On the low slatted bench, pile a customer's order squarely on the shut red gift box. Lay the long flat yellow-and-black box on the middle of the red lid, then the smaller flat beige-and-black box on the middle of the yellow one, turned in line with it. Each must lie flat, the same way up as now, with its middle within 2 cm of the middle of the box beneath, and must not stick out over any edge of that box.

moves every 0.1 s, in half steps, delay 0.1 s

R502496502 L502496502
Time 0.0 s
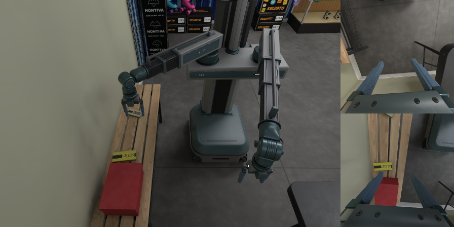C547 R445707445500600499600500495080e466644459 L577707344500600501600500495080e586644366

R498496500498504500500
R495496495494512501500
R489496491490522503500
R484496486488530502500
R480494483486534502500
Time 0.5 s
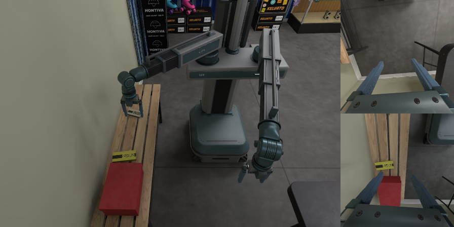C547 R444707443499600495599500484080e465644460 L577707344500600501600500495080e586644366

R480494483483534504500
R480492485483534506500
R480490485485534508500
R478490485485534508500
R478488483485534508500
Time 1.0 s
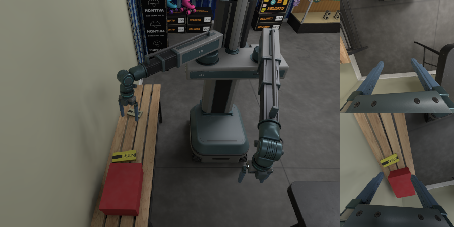C547 R438706439491598483589500454080e464644463 L577707344500600501600500495080e586644366

R478488485487534508500
R480488485489534511500
R478486485489534511500
R477484487488534513500
R475484487488534513500
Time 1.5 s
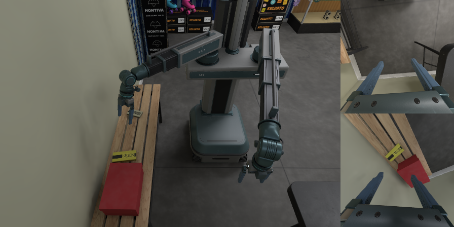C547 R431703434476594477571500429080e466644463 L577707344500600501600500495080e586644366

R477482487488532513500
R477482489490534513500
R477480489492534515500
R477480489492534515500
R477480491492534515500
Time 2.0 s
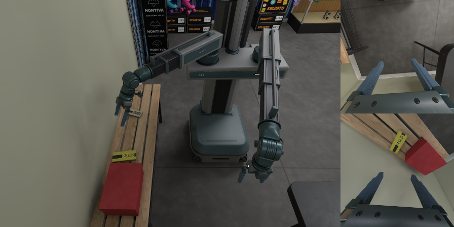C547 R425700431458588479546500411080e470644459 L577707344500600501600500495080e586644366

R477478491494534515500
R477478489496534516500
R479478491496532514500
R483480494496528514500
R488482497499520510500
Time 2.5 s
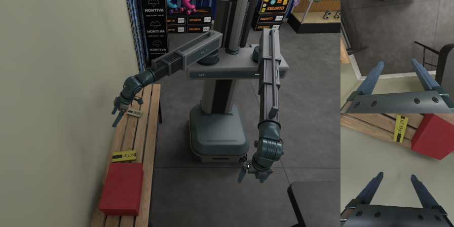C547 R419696428444582489520500402080e473644451 L577707344500600501600500495080e586644366

R492486497499514508500
R494490501499508504500
hold
R502496502
hold
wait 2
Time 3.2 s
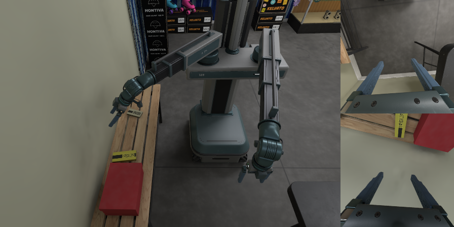C547 R417694428439579495509500400080e474644447 L577707344500600501600500495080e586644366

hold
hold
R504496502
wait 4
R500500502 L502500500
R500506502e500512500 L502508500e500512500
R502514502e500520500 L502516502e500520500
R502522500e502526500 L502524502e500526500
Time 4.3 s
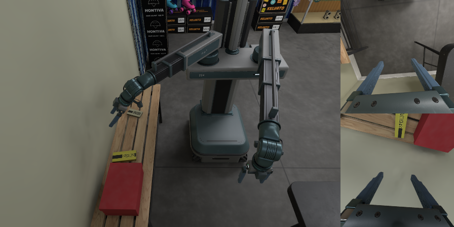C547 R417694428439579495509500400080e474645447 L577707344500600501600500495080e586645366

R502530500e500534498 L502530502e500534500
R502538502e500540500 L500538500e500540500
R502544502e498544500 L500544500e500544500
R502550502e496546499 L502550502e500546500
R502556502e492546497 L502558502e502546502
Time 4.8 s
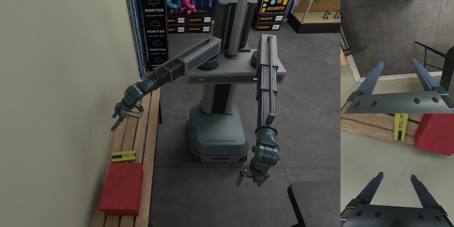C547 R417704428439579495509500400080e474654447 L577717343500600501600500495080e586654366

R502552502e494546497 L502556502e500546500
R502550500e498546498 L502556500e500546500
R502548500e500546498 L502554502e500546500
R502550502e498546500 L502556502e500546500
R502548502e498546500 L502556502e500546500
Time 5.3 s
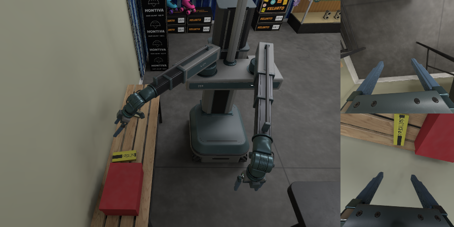C547 R417717428440580495509500400080e473667447 L578730344500600501600500495080e586667366

R502548502e498546500 L500556500e500546500
R502548500e498546498 L500556500e500546498
R500550500e498546498 L502556500e500546500
R500550500e498546498 L502556502e500546500
R502550502e498546500 L502556502e500546500
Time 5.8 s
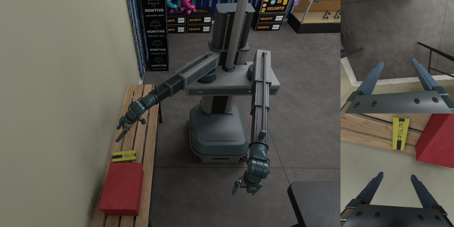C547 R417729428440580495509500400080e473679447 L577742344500600501600500495080e586679366

R502550502e500546500 L500556502e500546500
R502550502e498546500 L502556500e500546500
R502548502e500546500 L502554500e500546500
R502548502e500546500 L502554500e500546500
R502548500e500546498 L500554502e500546500
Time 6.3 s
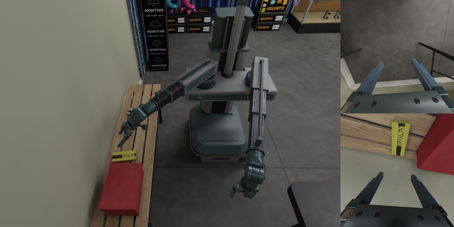C547 R417742428440580495509500400080e473692447 L578755344500600501600500495080e586692366

R500548500e498546498 L500554502e500546500
R500550500e498546498 L502558502e500546500
R500550502e498546500 L502556500e500546500
R502548502e500546500 L502554500e500546500
R502548502e500546500 L502554500e500546500
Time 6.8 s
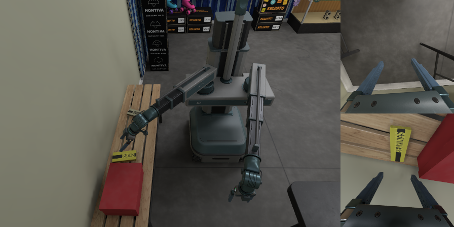C547 R417754428440580495509500400080e473704447 L577767344500600501600500495080e586704366

R502548500e500546498 L502554500e500546500
R502550500e498546498 L500556500e500546500
R502548500e500546498 L500554502e500546500
R500550500e498546500 L500556502e500546502
R500548500e498546500 L502556502e500546500
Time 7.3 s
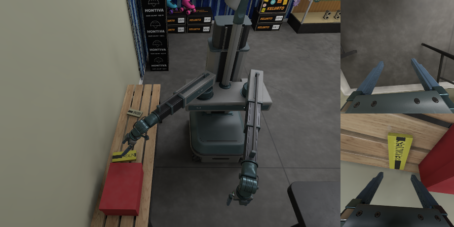C547 R417767428440580495509500400080e473717447 L577780344500600501600500495080e586717366

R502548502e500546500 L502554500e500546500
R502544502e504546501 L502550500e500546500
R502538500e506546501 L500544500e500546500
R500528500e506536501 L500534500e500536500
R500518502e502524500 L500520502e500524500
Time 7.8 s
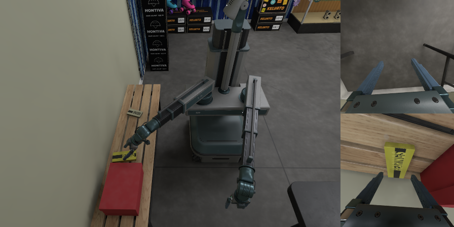C547 R417779428439579495509500400080e474729447 L578792344500600501600500495080e586729366

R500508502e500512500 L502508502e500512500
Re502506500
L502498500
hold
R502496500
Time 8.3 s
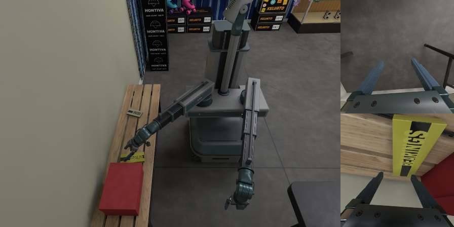C547 R417782428439579495509500400080e474732447 L578795344500600501600500495080e586732366

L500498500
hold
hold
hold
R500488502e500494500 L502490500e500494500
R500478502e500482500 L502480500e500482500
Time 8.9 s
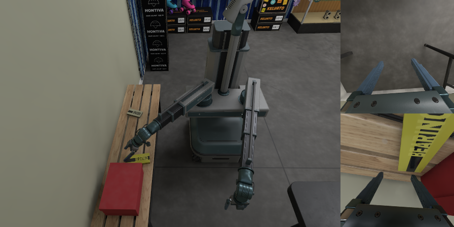C547 R417782428439579495509500400080e474732447 L577795344500600501600500495080e586732366

R502472500e500476500 L502472502e500476500
R502478500e500482498 L500480502e500482500
hold
L500498500
hold
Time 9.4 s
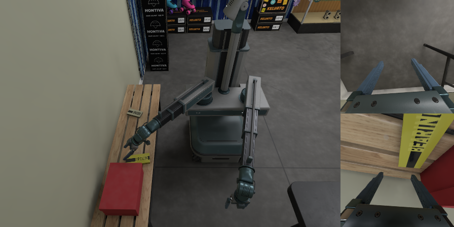C547 R417778428439579495509500400080e474729447 L577792344500600501600500495080e586729366

hold
R523498495
R544498487500500498500
R559500483
R558500485500500498500
R550500488500498498500
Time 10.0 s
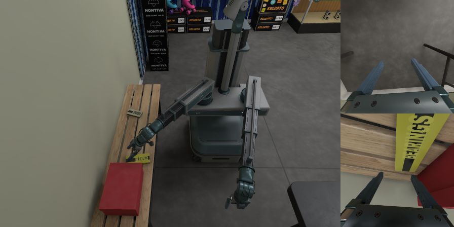C547 R423779426439579495509500400080e480729446 L578792344500600501600500495080e586729366

R535500490
R519498496
hold
R502498500498500500500
hold
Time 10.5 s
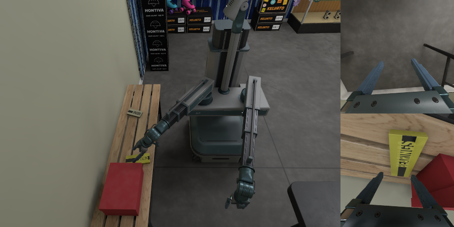C547 R432779424440580495510501400080e486729445 L577792344500600501600500495080e586729366

hold
hold
R500504502e500508498 L502504500e500508500
R500514502e500518498 L500514500e500518500
R500518500e500522498 L500518500e500522500
R502510500e500514498 L500510502e500514500
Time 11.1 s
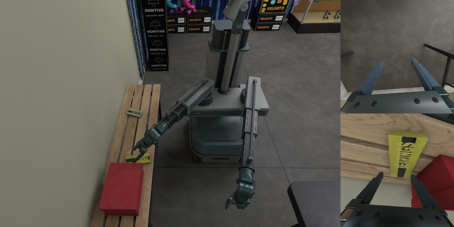C547 R432780424440580494510500400080e486730445 L578793344500600501600500495080e586730366

hold
hold
hold
hold
R519496496
R535494490500500502500
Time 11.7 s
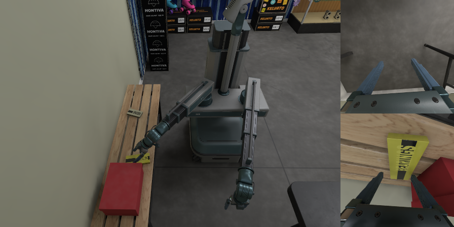C547 R432783423440580494510500400080e486732445 L577795344500600501600500495080e586732366

R537492491
R527494493500500502500
R515494496
hold
hold
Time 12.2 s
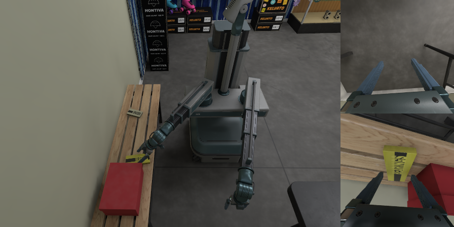C547 R439782421439579494510500400080e493732444 L577795344500600501600500495080e586732366

R498502500501498496500
R496510498501498490500
R494518497502500484500
R494522499503500480500
R494520501503500480500
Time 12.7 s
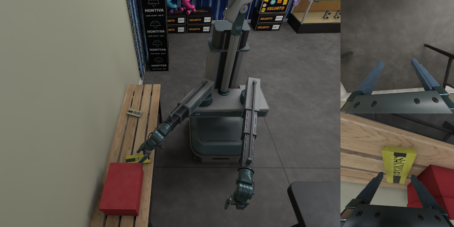C547 R438784421444583495510500401080e489732443 L577795344500600501600500495080e586732366

R496516501502500482494
R498510500500500486500
R500506500499500492500
R502500502501500496500
hold
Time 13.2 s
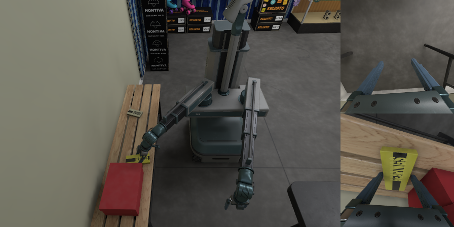C547 R437789421457590495510500401080e481732441 L577795344500600501600500495080e586732366

hold
R500496500500500500494
R500496500500500500494
R500496500500500500494
hold
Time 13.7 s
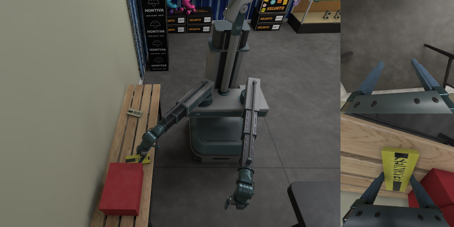C547 R437789421457590496510500401070e481732441 L577795344500600501600500495080e586732366

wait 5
R500494500 L502494500
R500484500e498488500 L502484500e500488500
R500468500e500472500 L500470500e500472500
R500454502e502460500 L500454500e500460500
R502442502e506454503 L500444502e500454500
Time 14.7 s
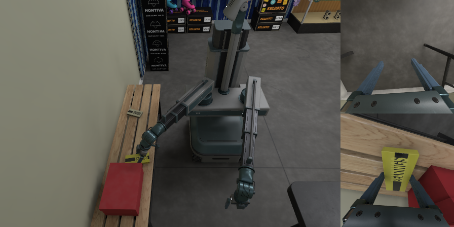C547 R437785421457590496510500401069e481730441 L577791344500600501600500495080e586730366

R502436502e510452503 L502436502e502452500
R502438500e508454501 L502438500e500454500
R500438500e504454501 L502436500e500454500
R500438500e504454501 L500436500e500454500
R502442502e502454500 L500438502e500454500
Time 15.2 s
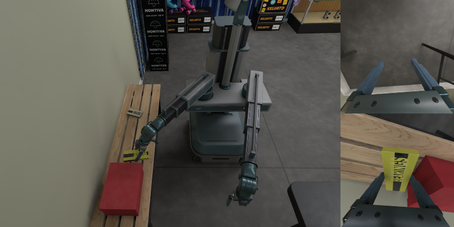C547 R437772421455589496510500401069e482717441 L578779344500600501600500495080e586717366

R502440502e502454500 L500436502e500454500
R502440502e502454500 L502436502e500454500
R502440500e502454500 L502436500e500454500
R500442500e500454500 L502440500e500454500
R500450500e494454499 L502448500e500454500
